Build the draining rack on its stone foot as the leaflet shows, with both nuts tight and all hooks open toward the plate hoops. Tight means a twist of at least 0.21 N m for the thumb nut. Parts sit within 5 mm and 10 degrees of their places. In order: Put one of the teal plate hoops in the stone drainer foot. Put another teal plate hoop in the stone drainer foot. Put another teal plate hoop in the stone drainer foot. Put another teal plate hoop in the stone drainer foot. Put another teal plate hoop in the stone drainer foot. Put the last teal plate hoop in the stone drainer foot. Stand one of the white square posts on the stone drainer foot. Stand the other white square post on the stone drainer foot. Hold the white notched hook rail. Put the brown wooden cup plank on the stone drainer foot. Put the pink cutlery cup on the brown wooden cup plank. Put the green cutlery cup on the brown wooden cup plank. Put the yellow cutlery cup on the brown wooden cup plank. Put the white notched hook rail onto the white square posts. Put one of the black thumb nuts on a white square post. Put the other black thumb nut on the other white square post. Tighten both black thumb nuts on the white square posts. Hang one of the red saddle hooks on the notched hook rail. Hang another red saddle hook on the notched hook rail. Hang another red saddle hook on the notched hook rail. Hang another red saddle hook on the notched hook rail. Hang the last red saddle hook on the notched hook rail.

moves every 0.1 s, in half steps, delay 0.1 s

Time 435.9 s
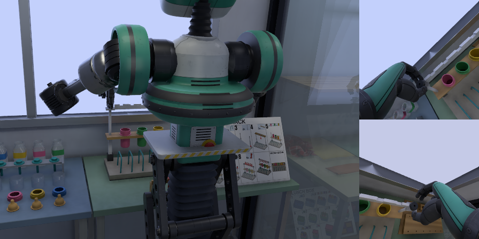C518 R500597646500600501498499600038t514520624i524573626m507573625r491540566l479539560e576570584 L428605621499600500514500401017t521468623i523436625m505436625r490456556l478458551e409571516

L500498500501520498500t491475490i499512496e491490495
L500498500501518498500t490476490m501511495
L502498499500512500500t489476490
hold
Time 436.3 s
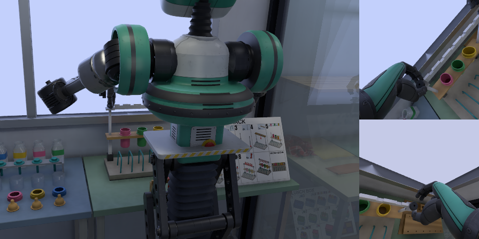C518 R500597646500600501498499600038t514520624i524573626m507573625r491540566l479539560e576570584 L428605621499600500502500400018t522468623i523435625m506436624r490456556l478458551e408570516

Lt487477490m500510496
hold
Lt495483494i499509497m500508497
Lt496494498i500503499m500503499
Lt500501500i500499500m501500500
L500500500500500500500t499501500i500498500m501499500
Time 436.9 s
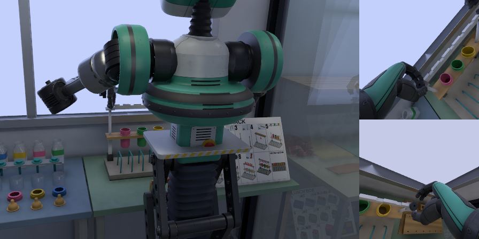C518 R500597646500600501498499600038t514520624i524573626m507573625r491540566l479539560e576570584 L428605621499600500501500400019t523469624i523435625m505436625r490456556l478458551e408570515

Lt499502500i500497500m501498500
Lt499502500i500497500m500497500
Lt497507500i500495500m500494500r500501501l500501501
Lt495509500i500495500m500492500r500501502
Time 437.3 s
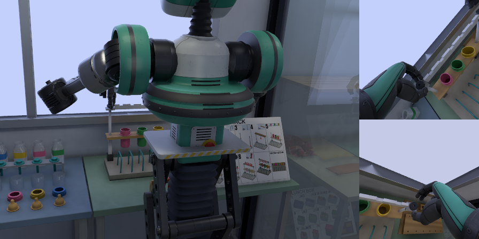C518 R500598646500600501498499600038t514520624i524573626m507573625r491540566l479539560e576570584 L428605621499600500501500400027t522473624i523431625m506431625r490457556l478459551e408570516

L501498498t495507500m500495500r500502506l500501504
L501488498t496503500r500501504l501501504
L500476500r500502506l501501506
L500470500t498500500r500501505
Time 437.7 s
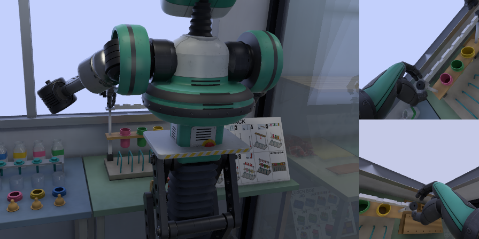C518 R500598646500600501498499600038t514520624i524573626m507573625r491540566l479539560e576570584 L428603621499600500501500400038t517480624i523427625m506426625r490459561l478460555e408570515

L500472500l500501504
L498482499l500500502
Lr500500501
hold
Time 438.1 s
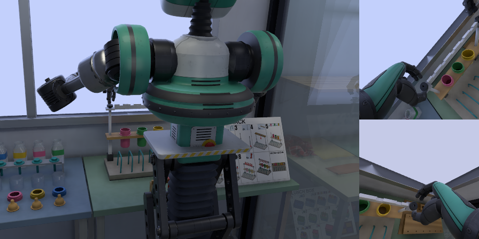C518 R500597646500600501498499600038t514520624i524573626m507573625r491540566l479539560e576570584 L428599621499600500501500400038t515480624i523427625m506426625r490460565l478461559e407568516

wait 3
L500500500
hold
hold
L500502500500490500500
L500506500500478500500
L500510500500464500500
